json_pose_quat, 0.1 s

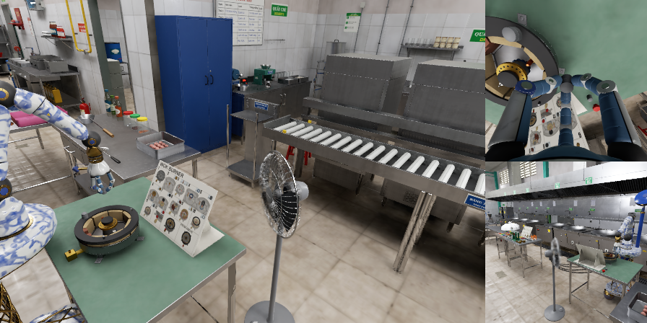R 406 -100 179, 1 0 -100, 98 19 1, 18, tips 0 -16 146, 15 9 146, -16 8 146. Base. Camera -287 -1165 880, 81 40 -44, 45 -89 3
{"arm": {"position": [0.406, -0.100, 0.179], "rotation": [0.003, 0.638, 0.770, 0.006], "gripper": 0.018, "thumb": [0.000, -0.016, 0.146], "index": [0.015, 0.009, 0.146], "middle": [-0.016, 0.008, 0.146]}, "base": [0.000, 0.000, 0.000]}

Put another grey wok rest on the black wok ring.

{"arm": {"position": [0.363, -0.148, 0.179], "rotation": [0.002, 0.639, 0.770, 0.001], "gripper": 0.003, "thumb": [0.000, -0.005, 0.141], "index": [0.002, 0.002, 0.139], "middle": [-0.002, 0.001, 0.139]}}
